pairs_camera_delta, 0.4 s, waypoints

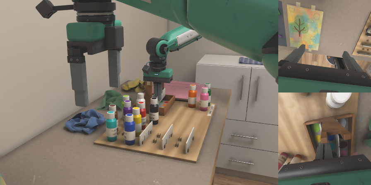R 79 20 1134, 3 94 35, -93 -10 35, 2. L -72 -6 501, 1 95 30, 37 -28 89, 110. Base. Camera 1242, -1 -95 -30

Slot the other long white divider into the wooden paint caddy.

R: position x=+0 y=+9 z=+5 rotation rx=-2.0 ry=-0.1 rz=+0.4 grip=-2 | L: position x=+0 y=+0 z=+0 rotation rx=+0.0 ry=+0.0 rz=+0.1 | base forward=+0 left=+0 turn_left=+0.0
